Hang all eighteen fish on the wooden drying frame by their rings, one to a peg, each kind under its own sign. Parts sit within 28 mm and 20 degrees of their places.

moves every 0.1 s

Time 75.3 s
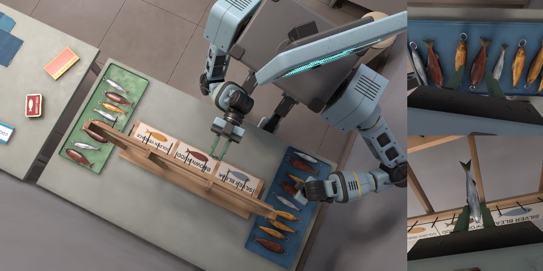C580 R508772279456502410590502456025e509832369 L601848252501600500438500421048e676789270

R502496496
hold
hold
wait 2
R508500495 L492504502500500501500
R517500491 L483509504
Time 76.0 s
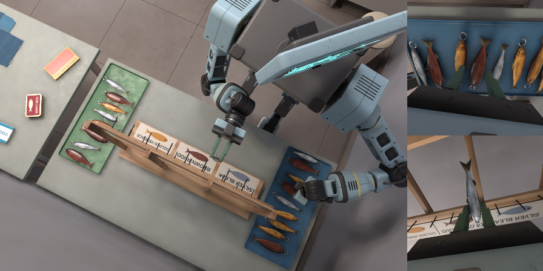C580 R509771278456500410590500456025e511832368 L601848252500600500438500421048e676790270

R521501489 L483513503
R520501488 L488515502
R517501488e510496490 L495514501
R514501489e507496491 L499512501
R509501490e505497493 L500510500
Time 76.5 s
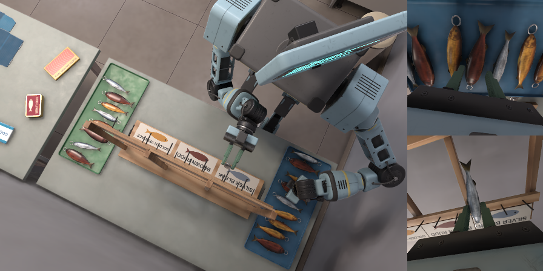C580 R520772272456500410590500456025e518830363 L595856254500600500438500421048e671797270

R504501490e503497494 L500509500
R500501491e500497495 L500507500
R497502492 L500505500
R496502492
R496502492 L500501500500500500490
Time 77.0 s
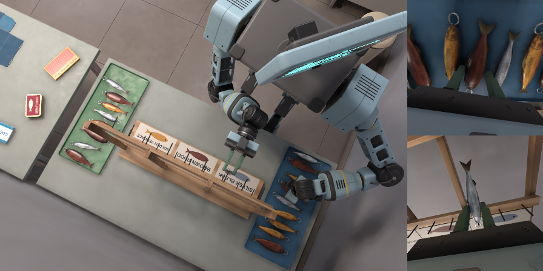C580 R520773267456500410590500456025e518829361 L595859254500600500438500421048e670799271

R496502492
R496503491
R496503492
R497502494500500500509 L500498500
R498502496 L499490500499499501500
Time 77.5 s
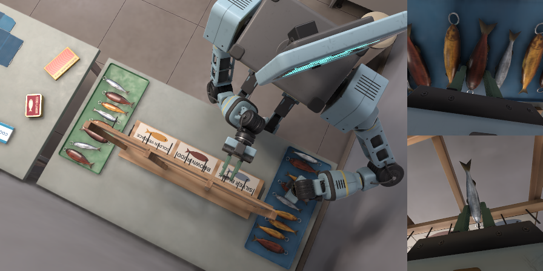C580 R518774262456500410590500456031e517829360 L595859254500600500438500421040e670799271

L495481501499497503500
R500501500 L485478505499494507500
R501501502 L476479509498490511500
R504500510 L468481512497488513500
R507501518501499500500 L464481513496488514500
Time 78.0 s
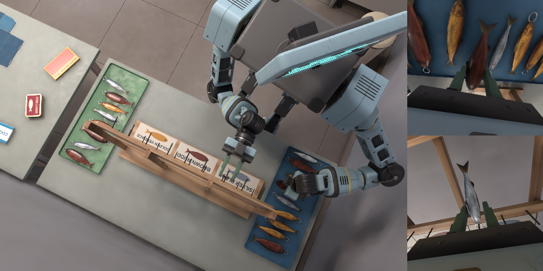C580 R518774264456500410590500456034e517829361 L585848257485599496451489414040e670799271

R502509523505495500500e491507516 L461481514497488514500
R493517526510491501500e477507521 L460481514497488513500
R481525526513489502500e465507529 L457481513496488513500
R473530526514488502500e456504535 L456482514496488514500
R468533526514487502500e448500541 L457482515497488514500
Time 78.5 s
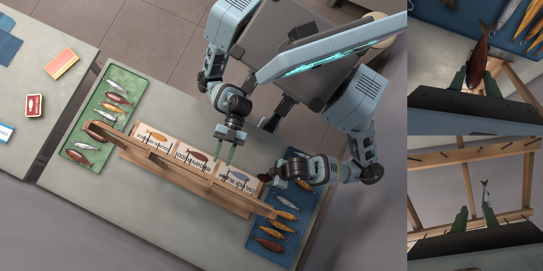C580 R514783276468514406595508469034e503833374 L565838264464592485474475407040e657812274

R465533525514487502500 L457481514497489514500
R464533524513487503500 L457481513496489514500
R464533524513487503500 L459480513496488514500
R463533524513488502500 L462478512496489515500
R462532524513488502500 L466477510496489515500
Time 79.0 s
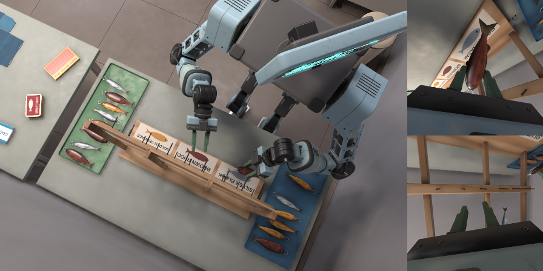C580 R492803291491539409598518498034e475824402 L540826273444577469505466406040e636824280

R461531524514487503500 L470476508496489514500
R461529525513487503500 L473475507496489514500
R460528526513488503500 L478474505496489515500
R459527528513488503500 L482473504496489515500
R459525529513487504500 L486472503496490515500
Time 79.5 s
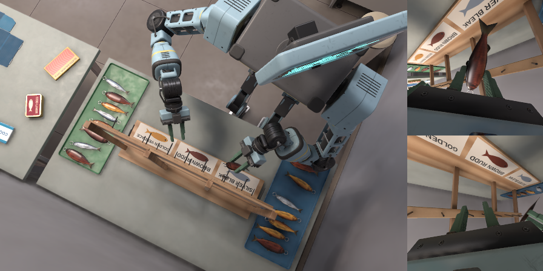C580 R470818306508561421594520526034e455799424 L527812277434557451535465413040e621830288

R459524530514487504500 L489471501496490515500
R459521531514487504500 L492470500496490515500
R459519532514487505500 L494469499496489515500
R460517534513487506500 L496469498496490515500
R461515536513487506500 L497469498496490515500
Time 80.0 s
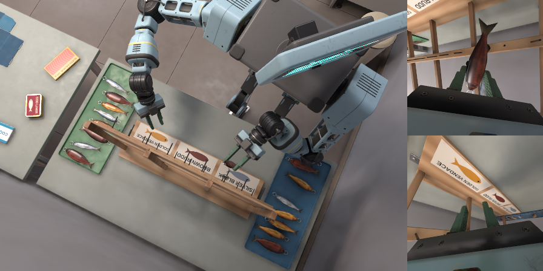C580 R447829324519580442583518552034e450782431 L522795276432533435560473424040e611832294

R461513537514487506500 L498470497497490515500
R461511538514488507500 L498470496497490515500
R461510540514488508500 L497471496496490516500e485498505
R461510542514489508500 L497473496496491516500e485497503
R460510542513490508500 L495477496497492514500e485497504
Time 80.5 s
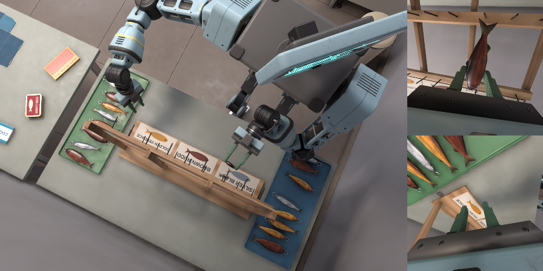C580 R428835343519592467568512572034e448777432 L521780275438512422577488437040e602831298

R461511542512491508500 L494482497498493511500
R461513542512493508500 L494488498499495509500
R461515541511494508500 L494493499499497506500
R462516539510495508500 L497497499499498503500
R465517535509497508500
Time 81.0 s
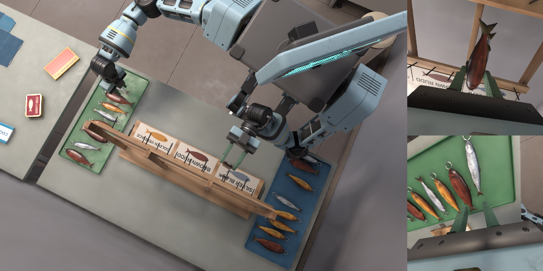C580 R404842368507599492555503583034e448775432 L518773274445500416584500445040e597830300

R473516527507499507500 L500500500
R480513519505499505500
R489508510
R497503502501500501500
hold
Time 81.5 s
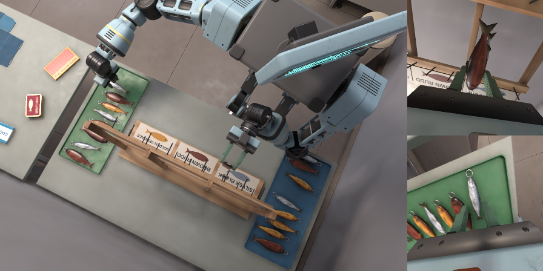C580 R395848378500600500554500584034e448777431 L518773274445500416584500445040e597830301

hold
R496508504500501500500 L491500504
R493516507 L481499509
R494519505 L476499511
R497516502 L477499510e482494505
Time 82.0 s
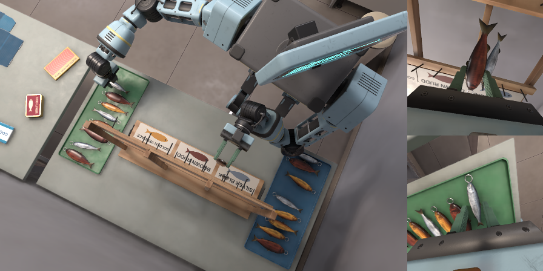C580 R393853379500600500555500584034e448780430 L512772277446500416584500446040e591829303

R500512500 L480499507e485493502
R501509500 L482499505
R500508500 L485500502
R500507500500501500500 L487501499
R500503500 L491501496
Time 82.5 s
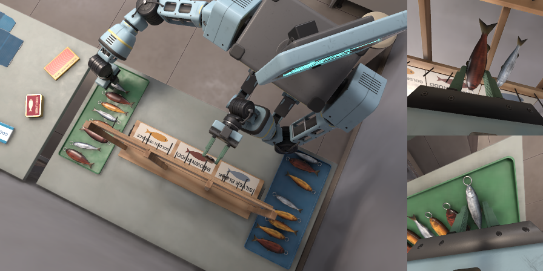C580 R393859379500600500555500584034e449782428 L502772279445500416584500445040e585826305

R500501500500500500488 L494501493
L496502492
R499499500 L496502492
L496502491
R500498500 L496503491
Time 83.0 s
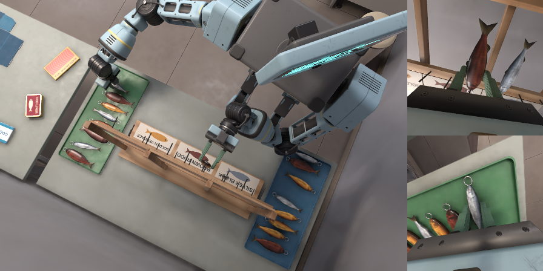C580 R393859379500600500555500584025e449783428 L500773275445500416584500445040e584825303

R503490497500499501500 L496503492
R507482493499496502500 L497503493500500500509
R518481483498491504500 L499502496
R529484474497487506500 L500502499
R536486468496485508500 L500501500
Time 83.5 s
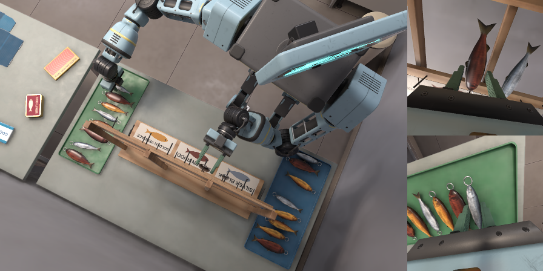C580 R400851372494600497544505590025e449777433 L498774272445500416584500445049e585825302

R538486466495484508500 L501500501
R539487465495484508500 L505500508e502502500
R539487466494485509500 L509501515500501499500
R540488466494485509500 L510508514502505494500
R540488466493485509500 L509515510503508490500
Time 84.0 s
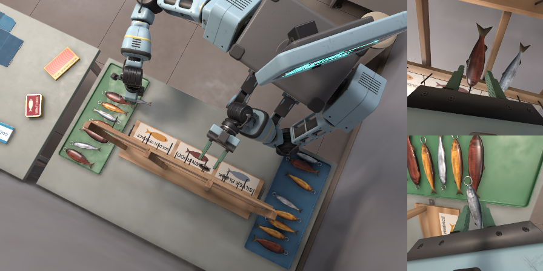C580 R419845355481597485517518597025e449775436 L501775276444501417583499444049e587827303

R540489465493486509500 L511525506504510487500
R540489466493487509500 L513532505504512485487e527509492
R541489466492487509500 L515536506504512485500e531508490
R542490466492487509500 L517538506504511485500e533507491
R543491467491487510500 L519538505504511485500e534506490
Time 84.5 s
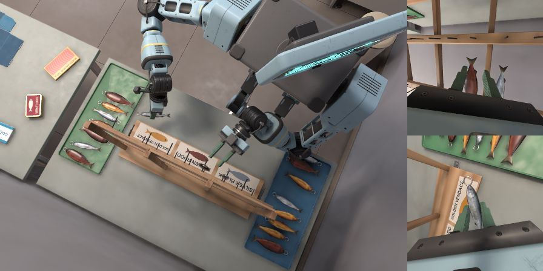C580 R444838334470588464484532593025e450785430 L509793280431525432565482427036e602831299

R543491468491488510500 L520538504504512485500e534505489
R543492469491488511500e506529477 L521537503504512485500e534502488
R543492468491489511500 L522537502504511485500e534499487
R544492469491489511500 L523535501503511485500
R544494470491490512500 L524533500503512485500
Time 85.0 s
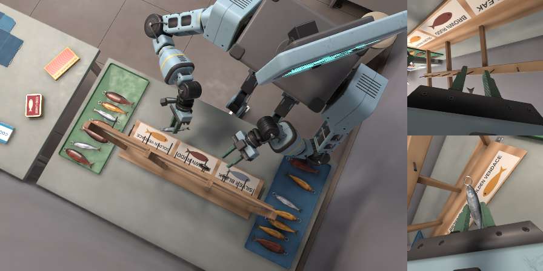C580 R468834317463574443456540580025e455802417 L520814281429549450541471413036e621832292

R545495471490490512500 L526531499504512485500
R545495471490490512500 L527529497504511485500
R545495471491491513500 L529527494503511484500
R545496471491491514500 L531525492503511484500
R546496471490491514500 L533521489503511485500
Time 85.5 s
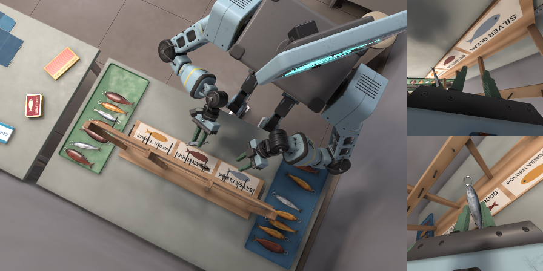C580 R493832300460553425433539563025e468819400 L536830279438571468512468406036e638826283

R546496471490492514500 L535519486504512485500
R545496471491493514500 L537517482504512484500e531472475
R545496470491493515500 L538514479503511484500e529470477
R544496469492493515500 L539512476503511485500e528469480
R544495469492493515500 L540511475503511485500
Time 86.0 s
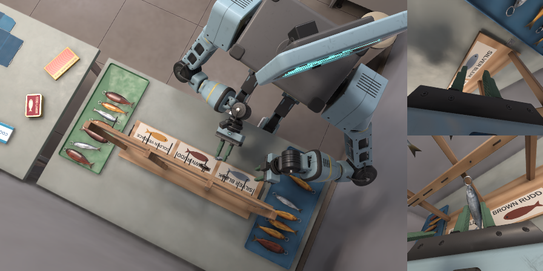C580 R518830284460528412416527547025e483827382 L556839268456588484483474405036e655811271

R543495469492494516500 L541509472503511484500
R542495468492494516500e526498465 L540508470504511484500
R539495469493495515500e524495466 L540508468504511484500
R534495471495495513500 L540508467503511485500
R526497476497496510500 L539509468503510485500
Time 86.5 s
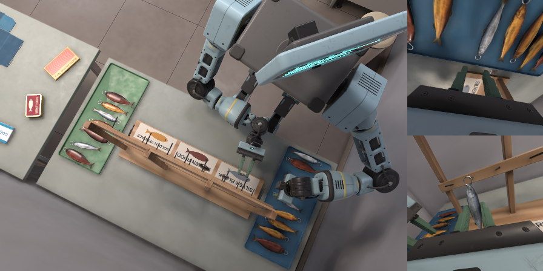C580 R538827268464506407407508536025e498827364 L576843253479598495460487409036e665796265

R517498483497498507500 L537509469503510486500
R508499491498499504500 L529508475502508488500
L521507482501506491500
L511504491
hold
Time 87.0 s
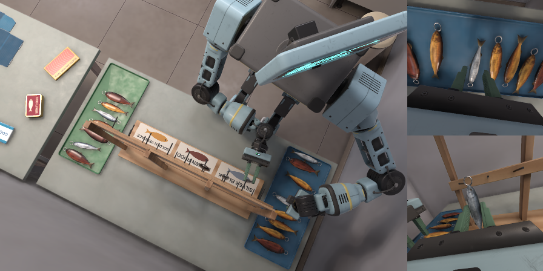C580 R544827261467499406406500533025e501826360 L592848239500600500445500416036e666791263

L500500500
hold
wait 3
L499500501
hold
hold
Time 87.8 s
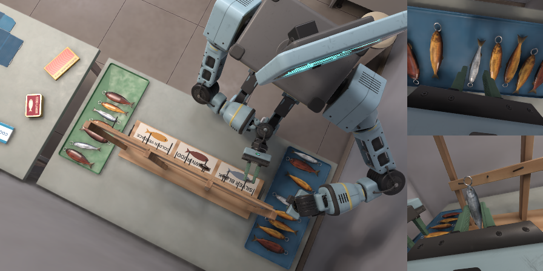C580 R544827261467500406406500533025e501826360 L592848239500600500445500416036e666791263

hold
R508500493
R514500487 L499502500
R512500485 L492508504
R505501486 L486513508
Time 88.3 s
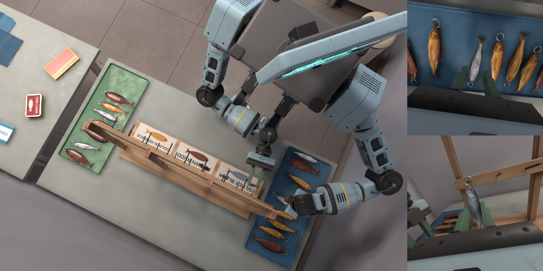C580 R548827256467499406406500533025e506825356 L590850240500600500445500416036e665793263

R500502489 L489516506
R498502491 L495517503
R497501492 L499515502
R496501492 L500511500
R496502491 L500509500
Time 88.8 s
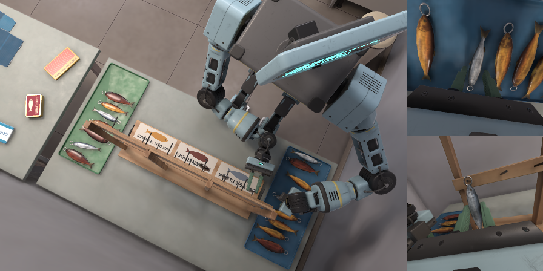C580 R547827252467500406406500533025e507824354 L587857242500600500445500416036e662797264

R496503491 L500507500
R496503492 L500504500
R497504493501500500509 L500501500501499500487
R498503496
L501499499500500500500
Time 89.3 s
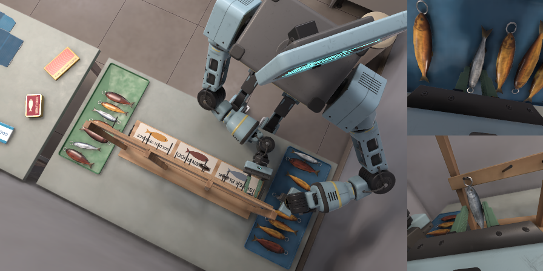C580 R545829248467500406406500533034e508823352 L587859242500600501446501416026e661798264

hold
R501501501 L500498500
R503501509 L499491501499498500500
R503500518500500499500e494504508 L496482503498496501500
R491501526500501494500 L488479511497491504500
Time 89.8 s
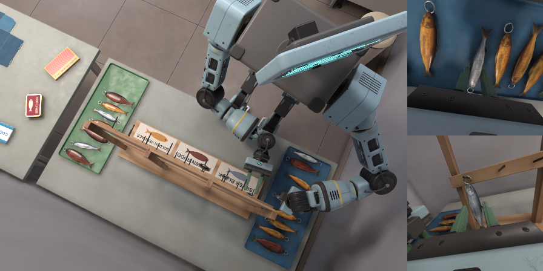C580 R546829253467501406406502533034e507824354 L586854243499600498450498413025e662797264

R476502529500502489500 L480481519495487506500
R466504532501503485500 L473482524493485507500
R461504533501503483500 L469481525493484508500
R459505533502503483500e467504536 L468482526492485509500
R459506533503504483500e467500536 L468483525492486510500
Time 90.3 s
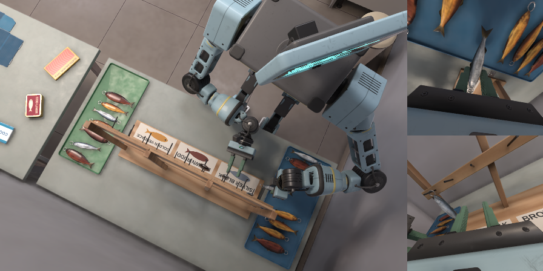C580 R528831269464512407411525538034e491828372 L572844255487598486475483405025e656803265

R459506533504504482500 L468484524492486511500
R458507532504504482500 L468484523491487511500
R458508531505504483500 L469485521491488512500
R458508531506504484500 L470487518491488512500
R458508531507504484500e468481537 L473489515491489512500
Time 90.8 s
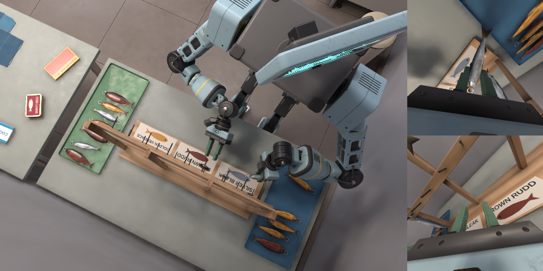C580 R503836289465535413429550549034e475824394 L554835268471588463507464407025e641815270

R458508530507504484500e468476535 L476489512491489513500
R458508529508505484500e469472534 L480491509491490514500
R458509529508505485500 L483493506491490514500
R457508528509505485500 L487495502491491514500
R456509528510505485500 L490496500492491515500
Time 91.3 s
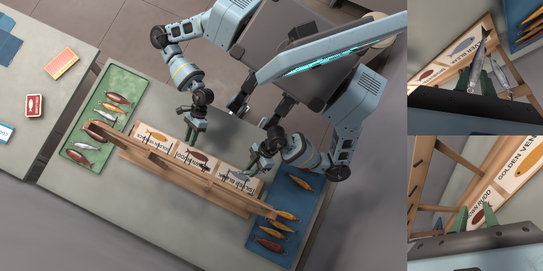C580 R480840306471557423451560563034e459808413 L544831271458571444535455418025e634822276

R456508527510506486500 L492496498492492516500
R456508526511506487500 L494496496492492516500
R455507525511506487500 L496497495492492515500
R454506524512507487500 L497497495492492516500
R455506522512508488500 L498496495493492516500
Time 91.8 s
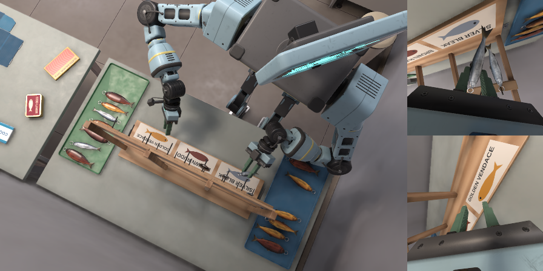C580 R455843320479577440475555580034e449787425 L542829269450548428560459431025e638826283

R454505521512508489500 L498496495493493516500
R453504520513508489500 L497497496493493517500e507504509
R452502518513509489500 L497496496494493517500
R451501517512510490500 L497495496495493517500
R451500515512511491500 L496495497495493517500
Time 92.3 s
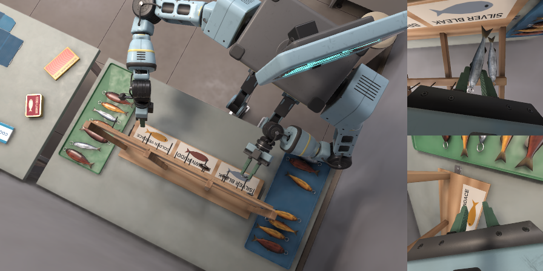C580 R428844330487592462500538592034e446778426 L540826267449523417579475444025e641829289

R450498513512511492500 L494495497495494517500
R450497511512511493500 L492495498495494518500
R449497510511512493500 L491495499496494516500
R450498509511513494500 L489495500497495513500e485505506
R452500509511513495500 L490495499497497510500e486503502
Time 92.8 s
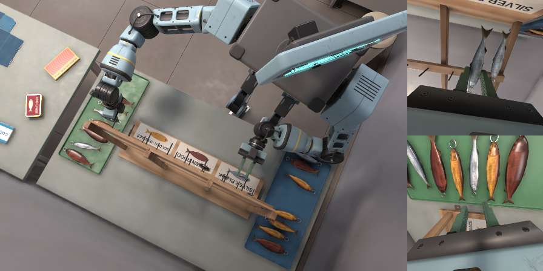C580 R403843336495598482523519595034e443780412 L536824267454504412588495453025e636832295

R456503509511513496500 L492497499498498507500
R464507509510513496500 L496499500
R473510508508511497500
R482511506506509499500 L500499500500500500500
R489510505504506500500
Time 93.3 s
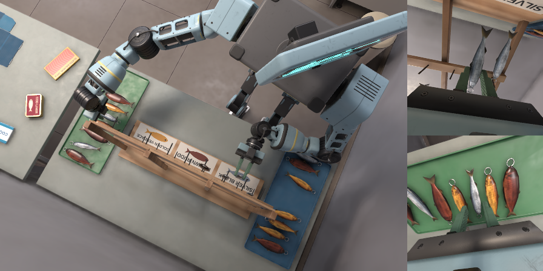C580 R386847340501600498545501589034e443781392 L534823267455500411589500455025e633833296

R495506503502503501500
R498502501501501501500
hold
R500500500
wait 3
R500501501
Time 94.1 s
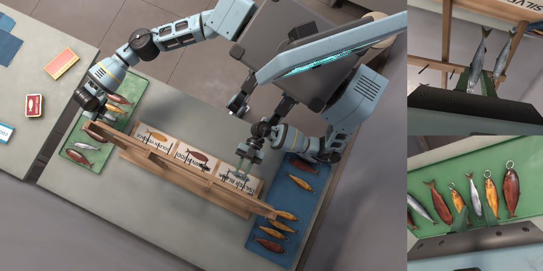C580 R385848341500600500546500589034e443781390 L534823267455500411589500455025e633833296

hold
hold
hold
R508506496 L491501504
R515513493500501500500 L482501508
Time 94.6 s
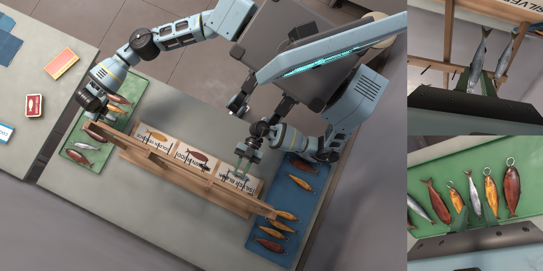C580 R387850340500600500546500589034e443782391 L531823268455500411589500455025e631833296

R512517495 L479500509
R504516499 L479500508
R501514499 L481501506e480501503
R501512500501500500500 L484501503
R500509500 L487501499
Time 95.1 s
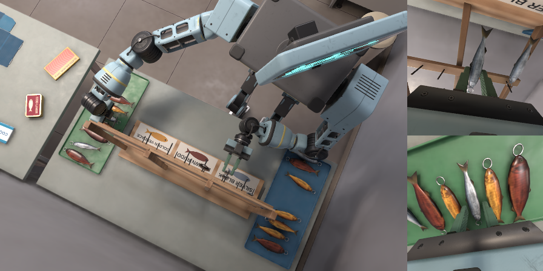C580 R389858339500600501547499588034e445786390 L521823271455500411589500455025e621835299

R500506500 L490502497
R500503500 L493502495
R500501500500500500489 L496501493
R499500500 L497501492
L497502492
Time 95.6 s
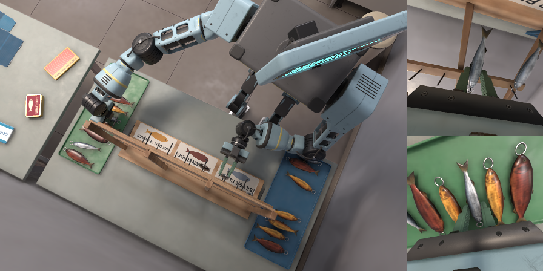C580 R389859339500600501547499588026e445786389 L518824267455500411589500455025e618834299

L496502491
R500498501 L496503491
R503488501499502500500 L496503493
R508477500498504499500e494490519 L497503494500500500509
R520470498496508497500e494488530
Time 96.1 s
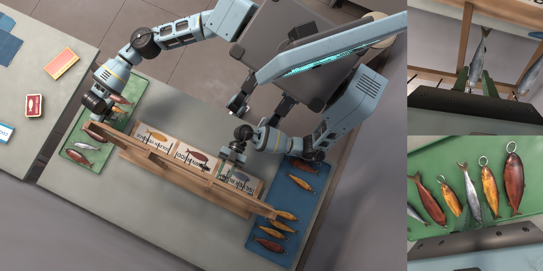C580 R392852339501600498551501586025e444784393 L516826263455500411589500455034e616834297

R533469497494512496500 L500501499
R542470495491514495500 L500501500
R547471492489514495500 L500500501
R549474489487514495500 L504500508
R549478486486514495500 L508501516501500499500e506502504
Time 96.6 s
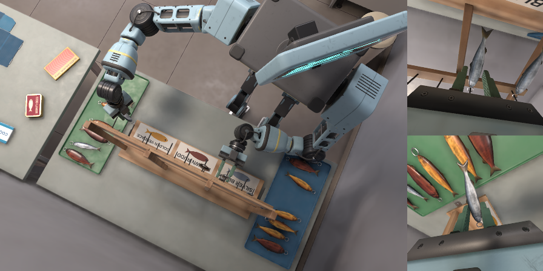C580 R415837335505597478572512569025e444779415 L517826266455500411589500455034e617834298

R549481484486513495500 L512502515502503495500
R550483482485512496500 L514504508504507490500
R550485479485512496500e503491519 L520507504506510487500
R550487478484511496500 L527508503506511485516
R550488476484511496500 L531509502506511485500
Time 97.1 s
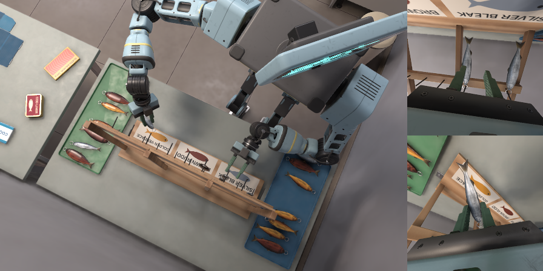C580 R442829324503587451586523546025e446775427 L528829270444519419580485441048e631833294

R550489475484511496500 L532508499506510485500
R549489474485510496500 L533509496506510485500e540479477
R548489473485509496500 L533510494506511485500e540473473
R547487472485509496500 L533509491506511485500e538469473
R547485472485509496500 L532509489507510485500e535466473
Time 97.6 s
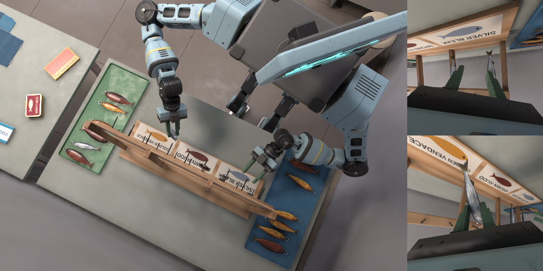C580 R469822309497569428594527522025e448785423 L546834266438544435560473425050e653820281

R545482472485509496500 L529508486507511485500
R543479472485509496500 L527508482506511485500
R541475472485509496500 L524507478506511485500
R540472473485509497500 L522507475507511485500
R539469475484508497500 L519506471507511485500
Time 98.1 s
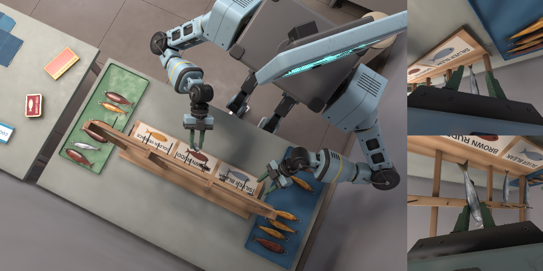C580 R493809293488547412597524499025e459810404 L560838255442567454534468411050e667798268

R537466476484508496500 L517506468507511485500
R535463477484509495500e538528453 L513505465507511485500
R533460478484509496500 L510504462507511486500
R532458478483508496500 L508504459507511486500
R530458479483508496500 L506504457506511485500
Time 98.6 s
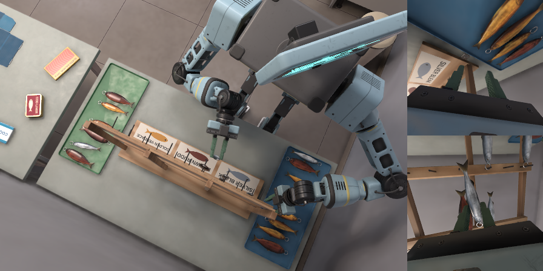C580 R512788281476519405597512478025e480824378 L566841233456586473507473404050e667784260

R527460481484508495500e539506459 L503503456506512485500
R525463482485507496500e535500463 L502503456507512485500
R520472484488505497500e528498472 L502504456506512486500
R514482487492503498500 L502504456506512486500
R507492493496502499500 L503506459506512485500
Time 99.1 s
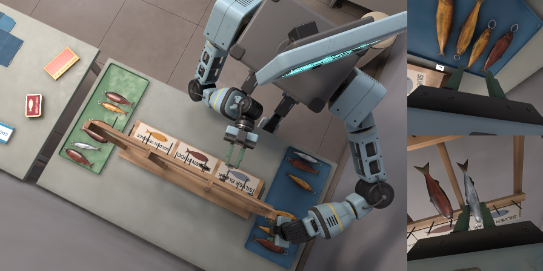C580 R523773272467501406594500467025e498825361 L567843208477597491479486403050e650784251

R502497498 L503507462505512486500
L504509469504511487500
R500500500500499500500 L506510476503509488500
L506509485502507490500
L504507492501505494500
